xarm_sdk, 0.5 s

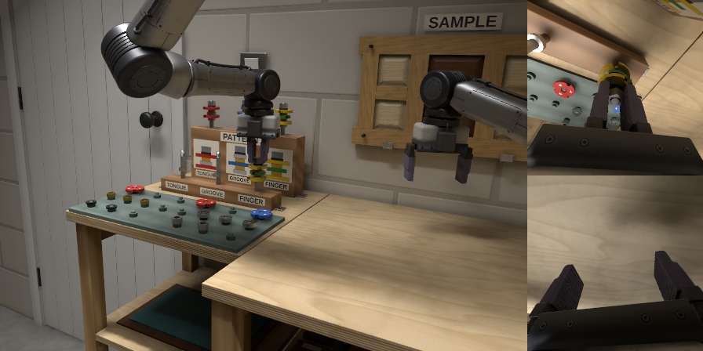R 250 -99 129, 0 0 -100, 0 -100 0, 94. L 388 279 122, 0 0 -100, -16 -99 0, 18. Base. Camera -631 189 325, 97 7 -24, 8 -100 3
right.set_servo_cartesian([250.5, -99.1, 128.9, -180.0, 0.0, 0.0])
right.set_gripper_position(850)
left.set_servo_cartesian([388.4, 279.1, 121.8, 179.9, 0.1, -9.0])
left.set_gripper_position(164)
base.move(0.0, 0.0, 0.0)

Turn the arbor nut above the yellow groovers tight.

right.set_servo_cartesian([250.4, -99.2, 129.0, -180.0, 0.0, 0.0])
left.set_servo_cartesian([388.3, 279.0, 121.8, 179.9, 0.1, -72.6])
left.set_gripper_position(75)
